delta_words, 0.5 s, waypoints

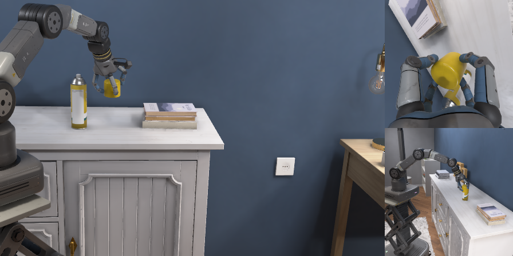R -256 406 1781, 16 87 47, -88 34 -33, 57, tips 0 -35 123, 35 0 124, 0 36 123, -34 0 123. Camera 1462, 1 29 96, 100 -5 0

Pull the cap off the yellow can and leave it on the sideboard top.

R right 39 down 91 near 9 tipnear 5 cw 5 tipleft 1 close 14t500503499i494500499m500495499r504500499
